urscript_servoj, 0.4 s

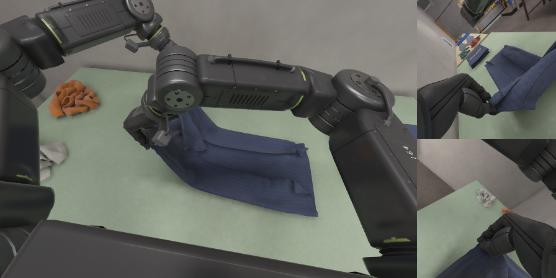R joints 88 3 -79 109 79 -66 22, 323 184 1026, 0 0 -100, 7 100 0, 0, tips 11 35 104, 19 45 106, 3 44 107, -11 38 102, -23 40 92. L joints 104 40 -103 73 135 -73 -68, 564 162 1027, 0 -1 -100, 7 100 -1, 1, tips 13 -30 105, 18 -44 106, 2 -44 105, -11 -39 103, -23 -40 92. Torso joints 690. Base. Head 9 54. Camera 126 12 1350, 57 9 -81, 15 -99 0
servoj([1.5419, 0.0491, -1.3738, 1.9058, 1.3745, -1.1601, 0.3826]) # right
rq_move(255) # right
set_thumb([0.011, 0.035, 0.104]) # right
set_index([0.019, 0.045, 0.106]) # right
set_middle([0.003, 0.044, 0.107]) # right
set_ring([-0.011, 0.038, 0.102]) # right
set_little([-0.023, 0.040, 0.092]) # right
servoj([1.8102, 0.7034, -1.7973, 1.2804, 2.3607, -1.2700, -1.1819]) # left
rq_move(251) # left
set_thumb([0.013, -0.030, 0.105]) # left
set_index([0.018, -0.044, 0.106]) # left
set_middle([0.002, -0.044, 0.105]) # left
set_ring([-0.011, -0.039, 0.103]) # left
set_little([-0.023, -0.040, 0.092]) # left
set_torso([0.690])
set_base([0.000, 0.000, 0.0000])
set_head([0.1498, 0.9483])

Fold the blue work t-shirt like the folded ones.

servoj([1.5404, 0.0653, -1.3697, 1.9247, 1.3748, -1.1595, 0.3856]) # right
set_thumb([0.018, 0.069, 0.082]) # right
set_index([0.015, 0.019, 0.092]) # right
set_middle([0.005, 0.029, 0.098]) # right
set_ring([-0.010, 0.039, 0.102]) # right
servoj([1.8147, 0.6952, -1.7990, 1.2855, 2.3574, -1.2646, -1.1696]) # left
rq_move(255) # left
set_thumb([0.018, -0.071, 0.080]) # left
set_index([0.015, -0.019, 0.092]) # left
set_middle([0.004, -0.033, 0.099]) # left
set_ring([-0.011, -0.038, 0.103]) # left
set_base([-0.002, -0.037, -0.0001])
